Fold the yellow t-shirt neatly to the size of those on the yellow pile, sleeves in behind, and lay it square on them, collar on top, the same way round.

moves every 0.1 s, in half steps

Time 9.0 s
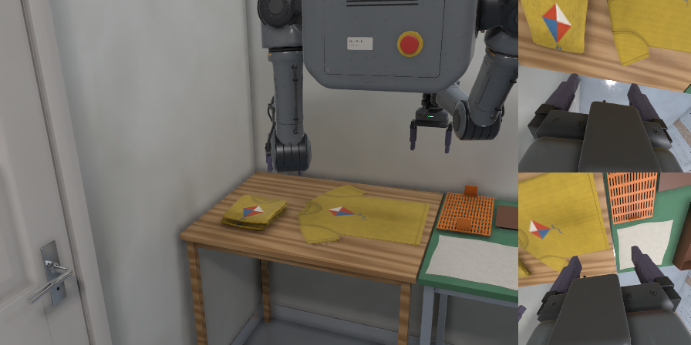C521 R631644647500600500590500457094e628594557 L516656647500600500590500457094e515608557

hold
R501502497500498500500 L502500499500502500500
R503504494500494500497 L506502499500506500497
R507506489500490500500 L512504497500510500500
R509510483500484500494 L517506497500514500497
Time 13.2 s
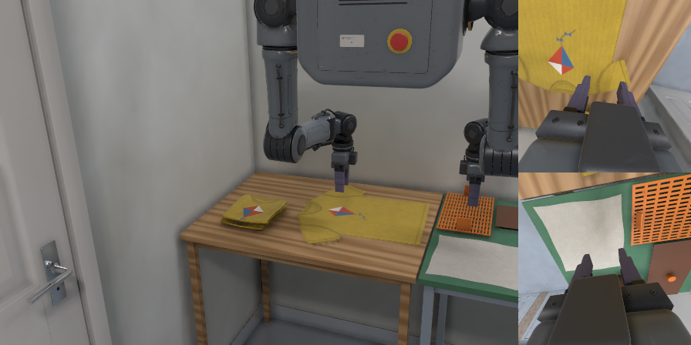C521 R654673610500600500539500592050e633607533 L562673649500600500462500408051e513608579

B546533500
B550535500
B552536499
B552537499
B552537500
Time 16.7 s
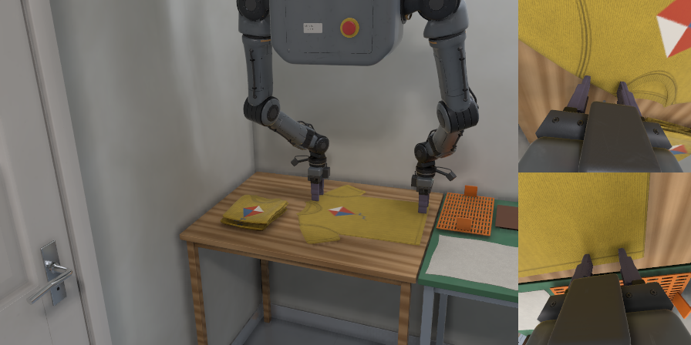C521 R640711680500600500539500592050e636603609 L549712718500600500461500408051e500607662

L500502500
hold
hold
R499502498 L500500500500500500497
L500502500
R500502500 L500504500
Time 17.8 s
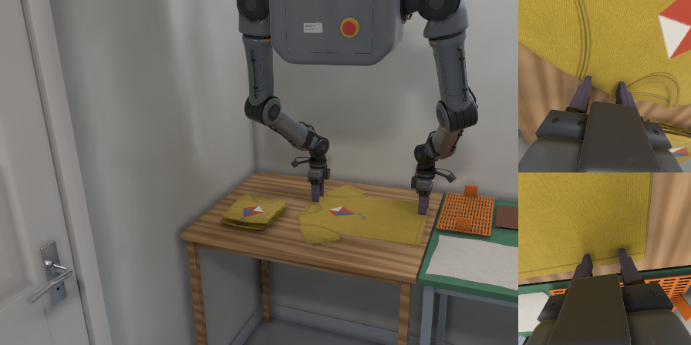C521 R640713679500600500539500592050e636603609 L549713718500600500461500408047e500606663

hold
L499504498
L499504498
hold
R500502500500500500490 L499502498500500500490
R500502500500500500490 L499502498500500500490
R500502500500500500490 L499504498500500500490
R500502500500500500496
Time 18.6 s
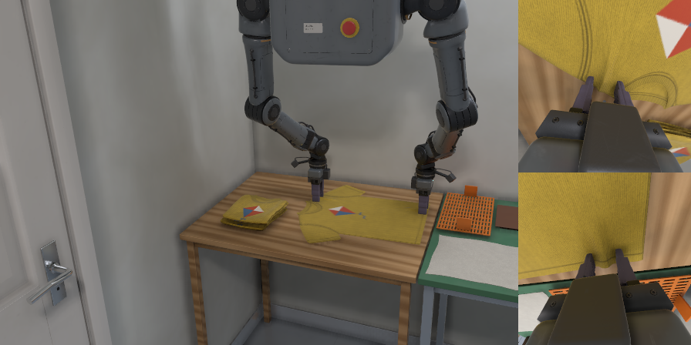C521 R640713680500600500539500592040e636603610 L549713718500600500460500408040e500606663

R499504498500500500495 L499504498500500500495
hold
R499502498
L499502498
hold
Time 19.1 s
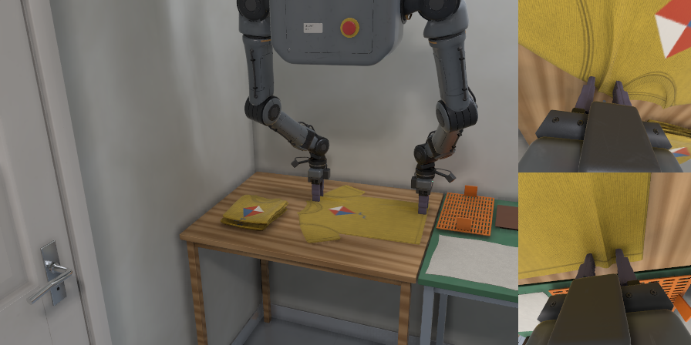C521 R640713680500600500539500592035e636603610 L549713718500600500460500408035e500606663

R501504497 L499504498
R501504497500500500492 L499504498500500500492
hold
R501506497500500500503
hold
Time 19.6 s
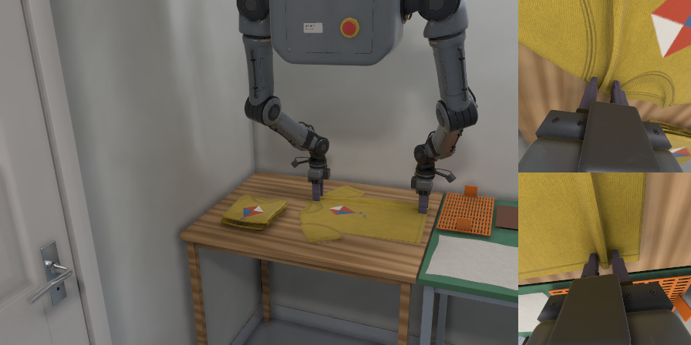C521 R640713680500600500539500592027e636603610 L549713718500600500460500408027e500606663

R501504497500500500494 L499504498500500500494
hold
R501504497500500500490
R501504497498500501490
R501504497498500501490
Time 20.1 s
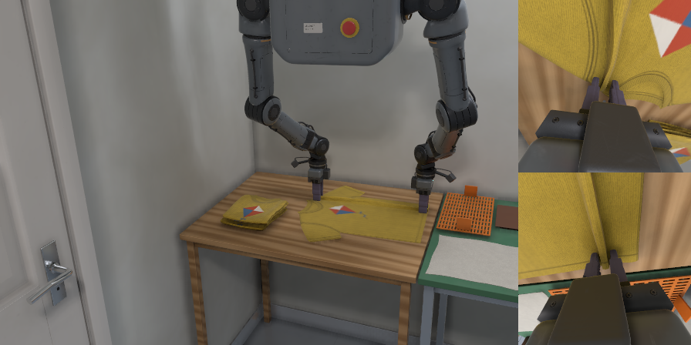C521 R640713680500600500539500592022e636603610 L549713718500600500460500408022e500606663

R499504498500500500500
R498504497500500500495 L499504498500500500493
hold
hold
hold
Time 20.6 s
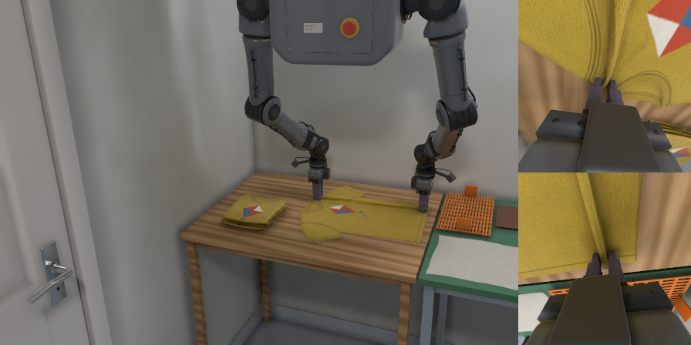C521 R640713680500600500539500592016e636603610 L550713718500600500460500408015e500606663

hold
R501506497
R501506497500500500492 L498504497500500500493
R500504496500500500492 L499504498500500500493
L496504498500500500495
R500506496500500500495 L498504497
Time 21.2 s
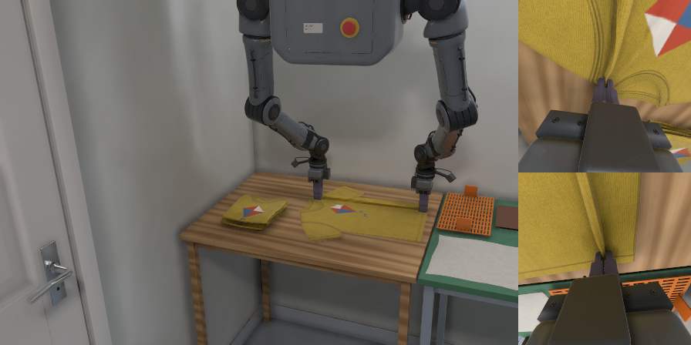C521 R640713680500600500539500592006e636603610 L550713718500600500460500408003e500606663

L498506497
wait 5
R500504496
hold
hold
R500500496 L496502498
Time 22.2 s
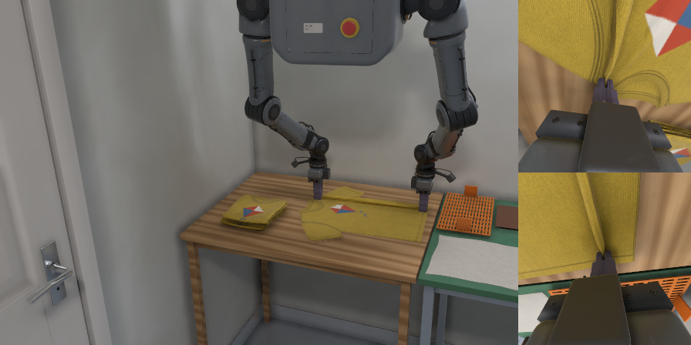C521 R640713680500600500539500592003e636603610 L550713718500600500460500408003e500606663

R500494496 L496496498
R501486497 L496486498
R502478499 L497478499501498502500
R502470499 L497470499
R503462501 L500462500
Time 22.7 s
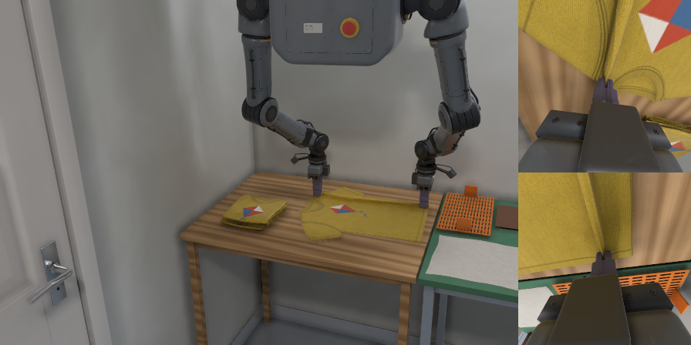C521 R640708679500600500539500592003e636604606 L549708718500600500461500408003e498607660

R502458503 L498458501
R502456503502500499500 L499456503502498499500
R502456503503498498500 L500456500503498498500
R501456502 L500456500503498498500
R501454506502498499500 L500454500
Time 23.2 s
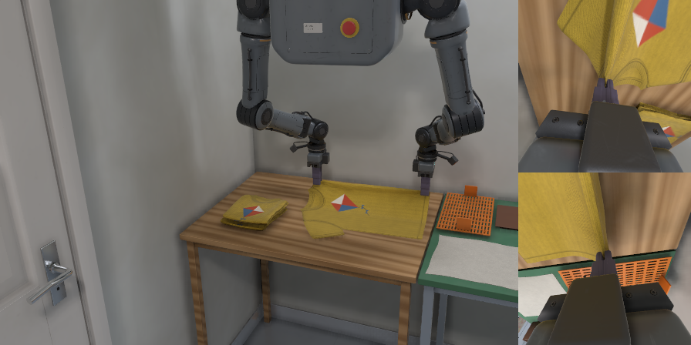C521 R640697680501600502538498592003e636605600 L549697718501600502462502407003e494608654

R503452510504498500500 L502452503504498500500
R505454509 L501454502504498500500
R504456507503498498500 L501456502503498498500
R501462506 L501462502
R503468505502500499500 L501470502
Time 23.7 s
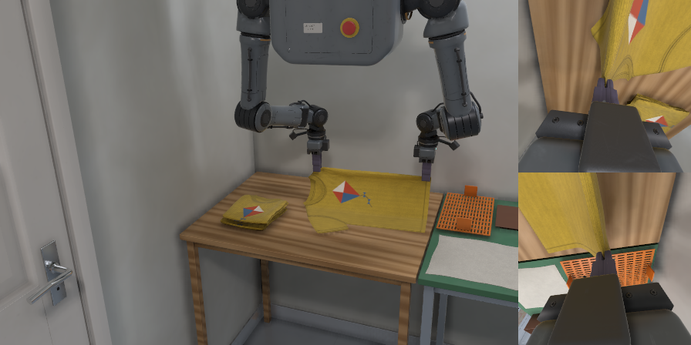C521 R641683682502600505537494593003e634606597 L549683718502600506464506407003e493608649

R503478505 L501478502502500499500
R502484503 L500484500
L498492501
R500498500
hold
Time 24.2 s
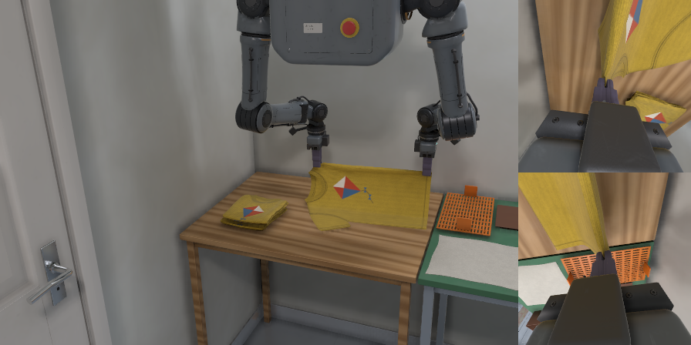C521 R642679683502600506537494593003e632606598 L549679719503600506464507407003e493608647

L500500500
hold
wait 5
Re495502496
R501500502502498499500e479506492
R498500501e467508487
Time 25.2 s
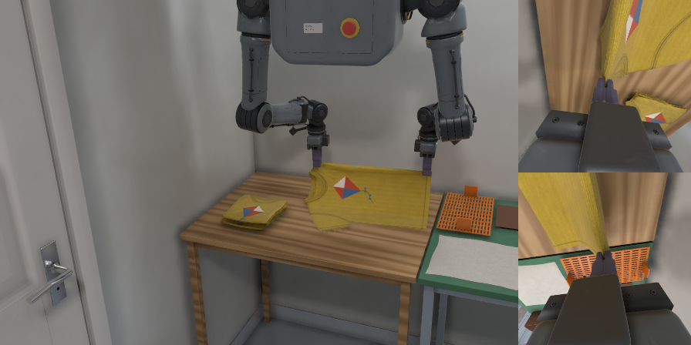C521 R642679683502600506536494593003e629607597 L549679719502600506464507407003e493608647

Re465506488
Re468504489
Re472504491
Re473504493
Re475502494
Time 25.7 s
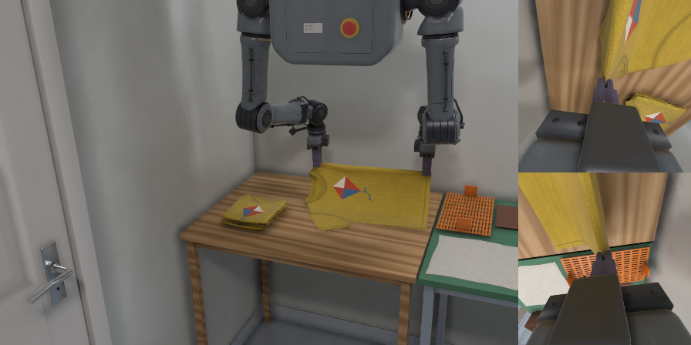C521 R641679683502600506536493593003e620608594 L549679719502600506464507407003e493608647

Re479500496
Re483500498 L500498500
R501494502 L501494502
R502486503 L501488502503498501500
R504478507502500499500 L502478503
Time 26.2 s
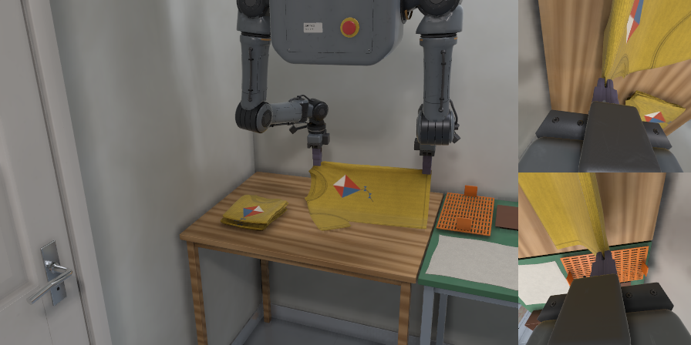C521 R642677683502600507536493593003e616608594 L549677719502600507465508407003e493608647

R504472507503500498500 L502472503502498499500
R505464509503498498500 L503464505503498498500
R506458510503498498500 L503458505
R504452514504498500500 L504452507504498500500
R504448514504498500500 L504448507506498499500
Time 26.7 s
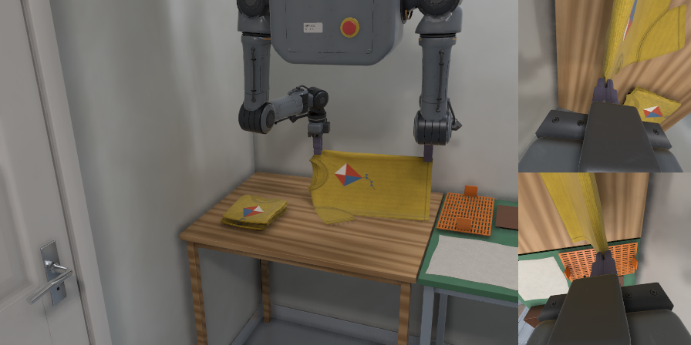C521 R643667686503599510535489593003e615608594 L550667720503599510466510407003e495608644

R505448513505498497500 L504448507506498499500
R508448514505498497500 L504448507503498498500
R506446515505498497500 L505446509503498498500
R505446516504498500500 L505446509506498499500
R505448513504498500500 L502446508506498499500
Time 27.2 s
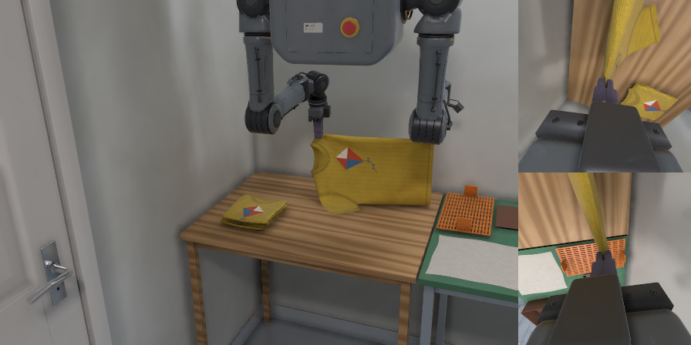C521 R645650690505599515533484593003e612608597 L551651722505599516468516407003e500608641

R505448513505498497500 L504448507504498500500
R505448513505498497500 L504448507504498500500
R506448515503498498500 L505446509505498497500
R506448515503498498500 L502446508505498497500
R506448515506498499500 L504448507504498500500
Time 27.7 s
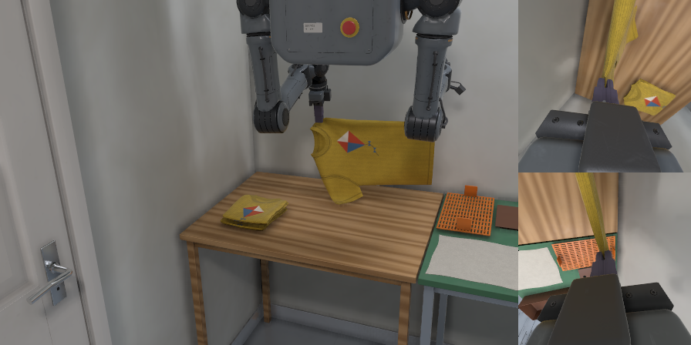C521 R646636694507598520530479593003e611608603 L552635724506598520470521407003e506608640

R505452513506498499500e499498519 L504452507504498500500
R504456511503498498500e505498516 L504458507
R505464509503498498500e502498515 L503464505503498498500
R502470508e499498514 L502470503
R501480506502498499500e500498512 L499478503
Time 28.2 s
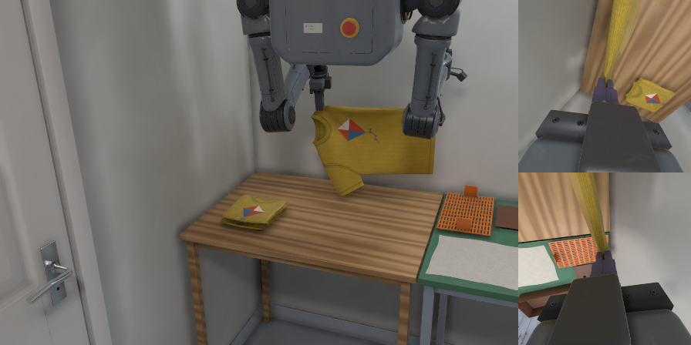C521 R647625697507597523529476593003e610607607 L553625726507597523472524407003e511608642

R502486503e501498506 L502486503503500501500
R501492502 L501494502
hold
hold
hold
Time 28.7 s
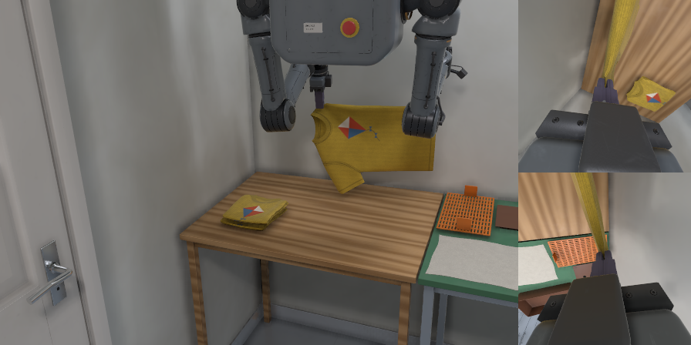C521 R647624697507597523528476593003e611607609 L553624726506597524471525407003e511608642

hold
hold
hold
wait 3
B499499501
B498496509
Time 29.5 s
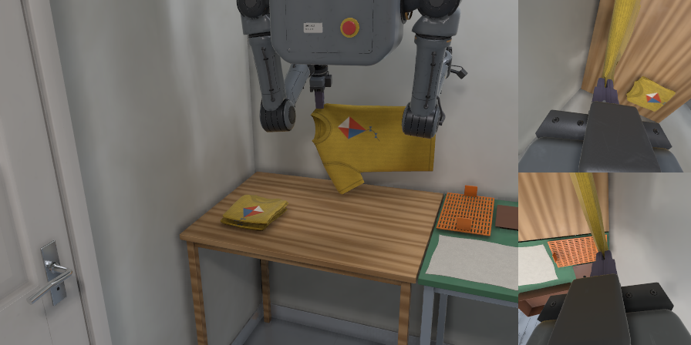C521 R647624697507597523528476593003e611607608 L553624726506597524472525407003e511608642

B495490521
B492484534
B490479545
B488474555
B487470563
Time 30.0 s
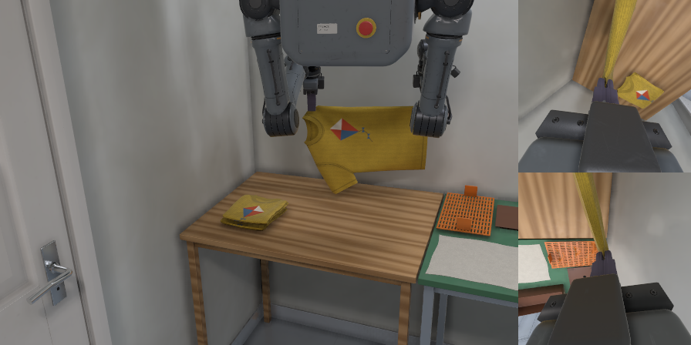C521 R641624702504597524515476596003e617607609 L543624717503597524485525404003e514608628

B486467569
B485466572
B484465573
B485466572
B486468569
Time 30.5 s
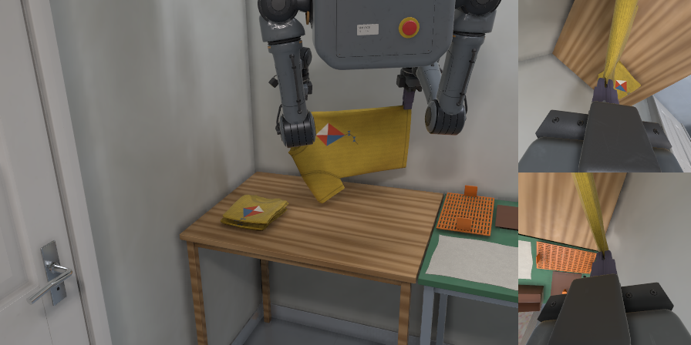C521 R627624707498597524488476596003e630607612 L529624695496597524512525404003e525608602

B487470563
B488474555
B490479545
B493484534
B495490522
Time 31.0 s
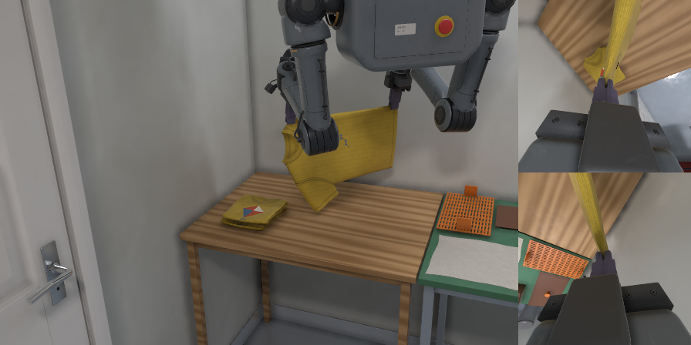C521 R616624709493597523470476592003e637607616 L523624679492597523530525408003e537608586

B498496510
B500497507
B501492516
B502484529
B502478542
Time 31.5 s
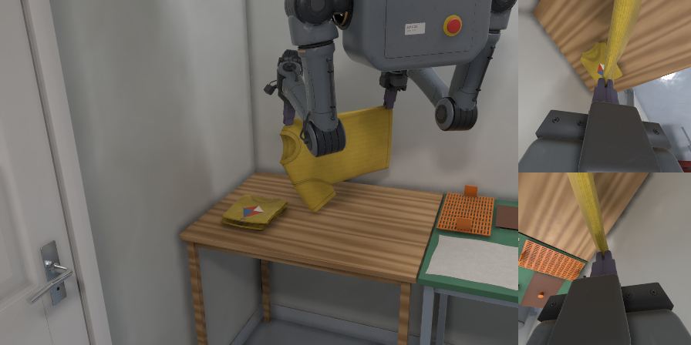C521 R612624711491597523464475590003e640607620 L521624675490597523535525410003e541608583

B503472553
B504468561
B504465568
B505463572
B505462573
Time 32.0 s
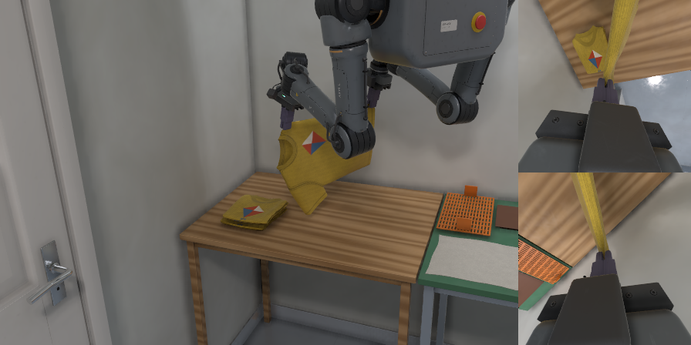C521 R597624720486597520442476578003e646607638 L517624662485597519557525422003e559608578

B505463572
B505465568
B504467563
B503471555
B503477546
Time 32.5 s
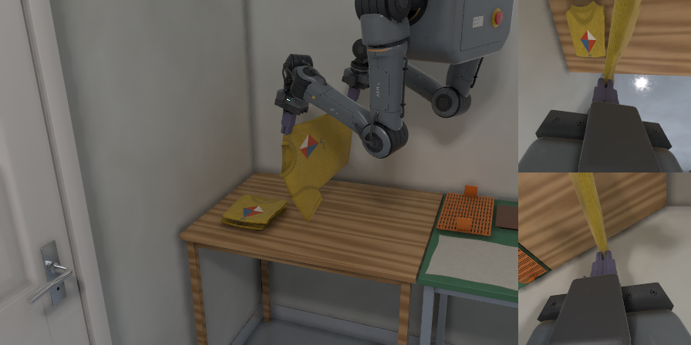C521 R580624725481597516425476561003e648607657 L518624648480597515575525439003e579608578

B502483535
B501489522
B500495509
hold
hold
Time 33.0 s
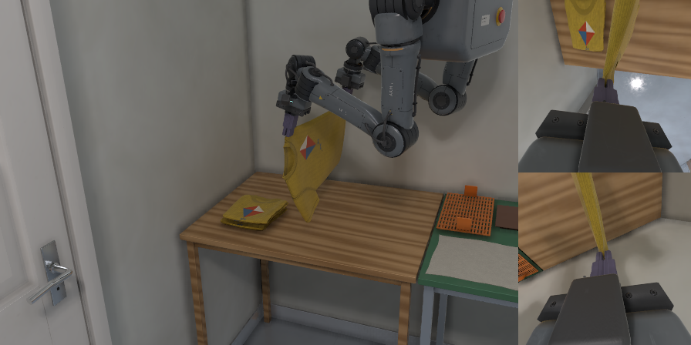C521 R574624725480597514420475555003e648607663 L518624644479597513579525445003e585608578

hold
hold
hold
hold
hold
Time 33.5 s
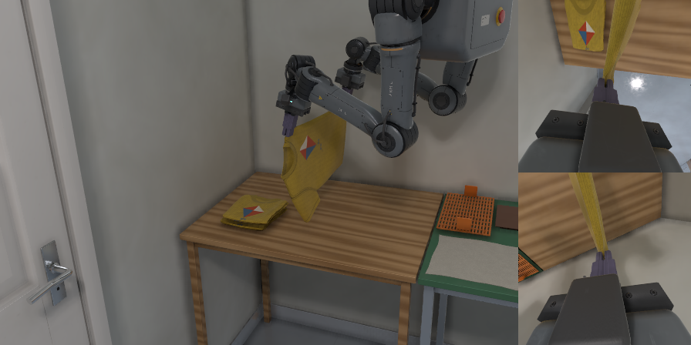C521 R574624725480597514420475555003e648607663 L518624644479597513579525444003e585608578

hold
hold
hold
hold
hold
hold
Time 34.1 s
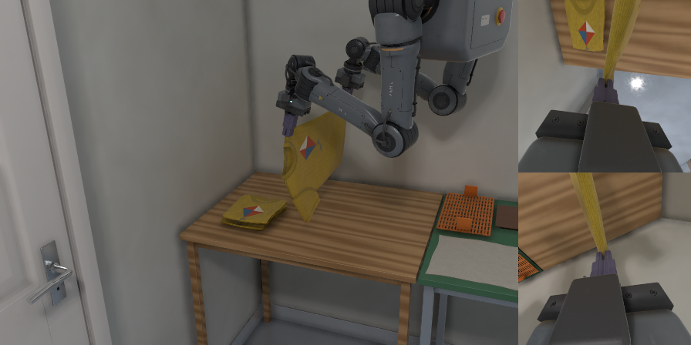C521 R574624725480597514420475555003e648607663 L518624644479597513579525444003e585608578

hold
hold
R492498507 L492498507
R483498515 L483498515
R475498524 L472498523
R471498529 L468498528
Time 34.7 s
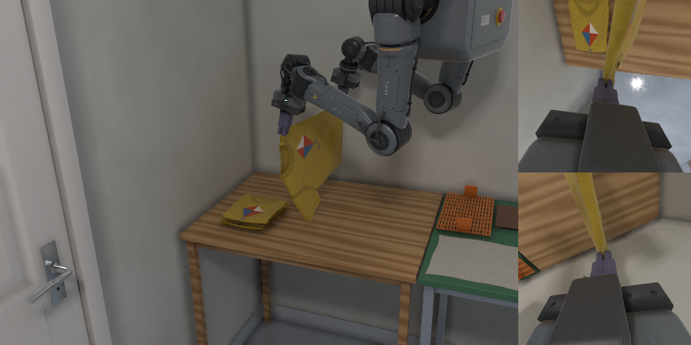C521 R570624728480597514420476555003e645606666 L514624648479597513579524444003e581608581

R467496531 L465496532
R467496531 L465496532
R472498528 L470498527502500499500
R478500522 L477500520
R488502512500502500500 L486500513
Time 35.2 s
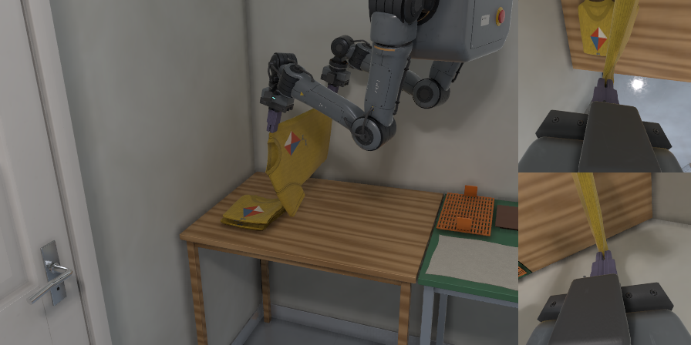C521 R563623736480597514420476555003e638603673 L506623655480597514580524444003e573606588

R496504505 L496504505500500500500
R509516495 L509516495
R519526489 L518526487
R525530483499498498500 L525530483
R523526484 L525528483499500498500
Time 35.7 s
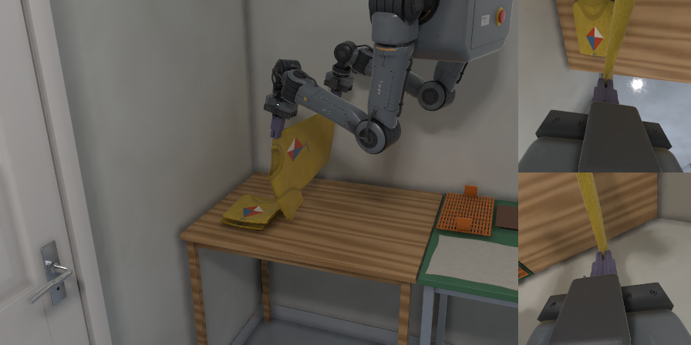C521 R566628734481597514420476556003e641604671 L509628653480597514579524444003e575607584

R523526484499500498500 L523524484
R527526482 L525524483499500498500
R527524479499500498500 L527526479498500497500
R528524481498500497500 L527526479
R528526481 L528524481499500498500
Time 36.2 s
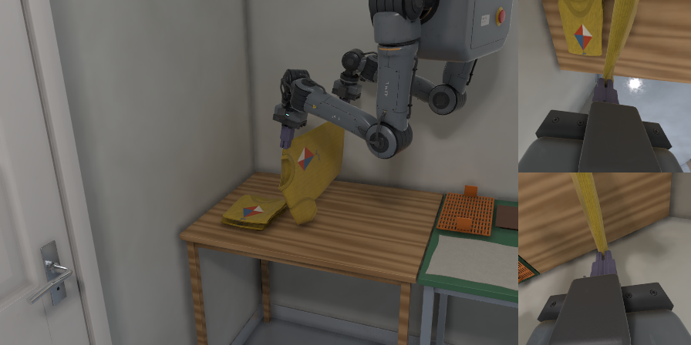C521 R573635729482598513420478556003e648607666 L516635648482598513580522444003e581608577

R527526479497500499500 L527524479499500498500
R529524478 L529526478498500497500
R530524480499500498500 L529524478
R530526480500500496500 L530524480499498498500
R529526478498498497500 L530526480
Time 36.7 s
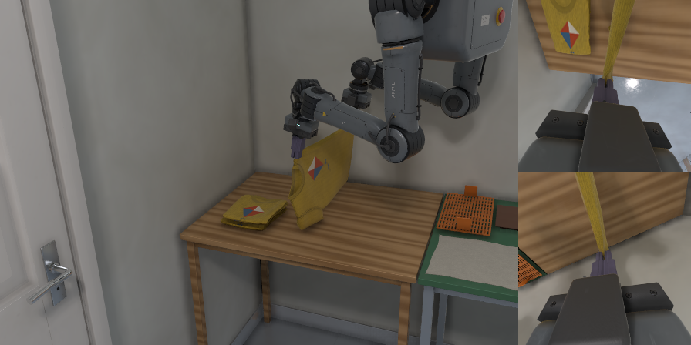C521 R582643722484598511420481557003e657608659 L525643642484598511580519444003e586608568

R529526478 L529526478499500498500
R529524478 L529526478
R532524479 L532526479499500498500
R532526479499500498500 L531524477
R532526479 L531524477
